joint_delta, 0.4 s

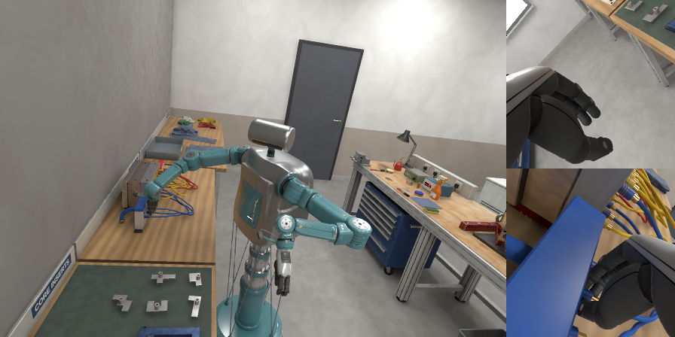R joints 79 33 -101 61 66 -96 156, 524 -384 80, 13 -4 -99, -50 -86 -3, 13, tips 12 34 123, 20 62 125, 4 62 125. L joints 113 110 -111 140 48 -100 97, 274 505 237, 0 -1 -100, -34 -94 1, 29, tips 15 -25 125, 21 -68 125, 4 -69 125. Torso joints 404. Base. Camera 848 1119 989, -50 -78 -36, -86 49 14

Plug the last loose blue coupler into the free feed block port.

R501498500496498502498514t503493501i502505500m500507500 L500499500500500500500499t500501500i500500500m500500500 B500500500
